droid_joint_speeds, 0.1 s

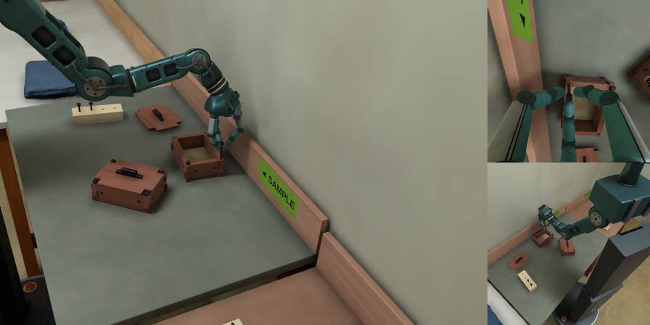R joints -18 29 74 -21 -66 -157, 593 116 114, 2 -9 -100, -100 9 -3, 18, tips 0 -17 152, 15 9 152, -15 9 152. Torso joints 811. Base. Camera 560 -1072 860, 7 82 -56, 100 -4 7

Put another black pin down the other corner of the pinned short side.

[0.01, -0.01, 0.20, 0.03, -0.17, -0.07, 0.87, 0.000, 0.000, 0.000, 0.000, 0.000, 0.000, 0.000, 0.000, 0.000, 0.000, 0.000, 0.000, 0.00]
